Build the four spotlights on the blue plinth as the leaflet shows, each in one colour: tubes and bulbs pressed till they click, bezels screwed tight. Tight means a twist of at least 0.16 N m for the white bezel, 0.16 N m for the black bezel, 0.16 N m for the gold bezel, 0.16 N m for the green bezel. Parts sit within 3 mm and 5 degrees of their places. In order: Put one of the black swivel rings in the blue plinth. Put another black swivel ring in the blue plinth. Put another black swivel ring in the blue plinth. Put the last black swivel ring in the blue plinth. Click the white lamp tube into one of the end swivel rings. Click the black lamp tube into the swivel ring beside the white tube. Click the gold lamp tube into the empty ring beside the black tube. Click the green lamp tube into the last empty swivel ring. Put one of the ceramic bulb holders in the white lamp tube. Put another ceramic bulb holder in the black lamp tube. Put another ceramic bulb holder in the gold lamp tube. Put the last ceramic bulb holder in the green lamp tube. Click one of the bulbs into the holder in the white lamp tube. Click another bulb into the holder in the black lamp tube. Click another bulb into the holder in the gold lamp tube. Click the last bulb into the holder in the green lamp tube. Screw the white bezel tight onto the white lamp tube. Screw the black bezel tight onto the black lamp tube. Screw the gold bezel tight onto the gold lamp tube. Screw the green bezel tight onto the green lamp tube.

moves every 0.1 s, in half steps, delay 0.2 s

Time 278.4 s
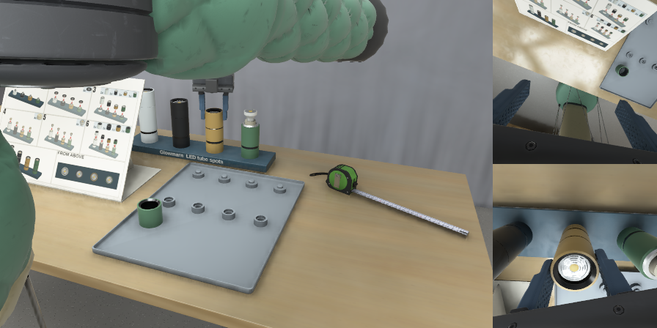C526 R477600530500600500599500484051e541523422 L388513463500600500599500483110e266474435

R499504498500606500500
R499504498500604500500e479516511
R501504497500604500500
R501504497500606500500e481514510
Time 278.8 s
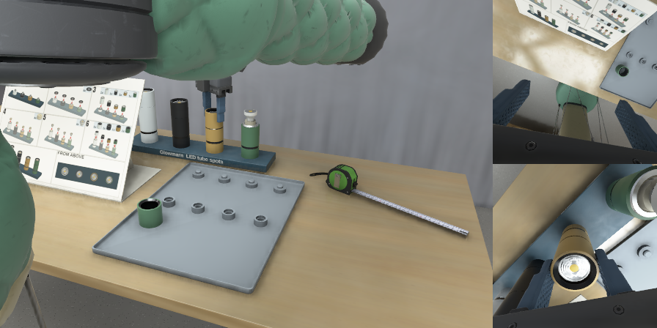C526 R477600530500600500556500417051e541524421 L388513463500600500599500483110e266474435

R501504497500608500500
R499504498500606500500
R499504498501598502511e482518508
R501504497501562502500
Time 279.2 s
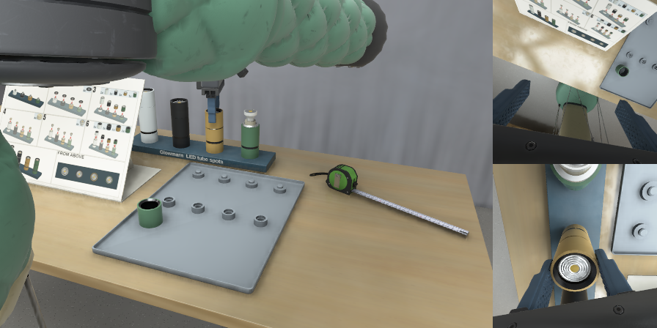C526 R477600530500600500480500402051e541525421 L388513463500600500599500483110e266474435

R501504497500522500500
hold
R501496497500494500500
R501494497500458500500
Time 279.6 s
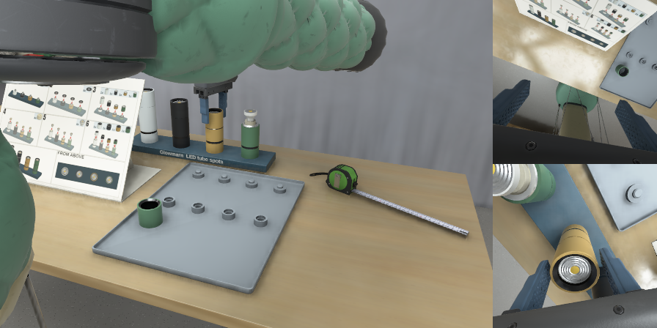C526 R477602530500600500438500422062e541526421 L388513463500600500599500483110e266474435

R500494496501420502500e481504512
R502496495501402502500
R503498497500402500500e481498512
R501500497500400500500
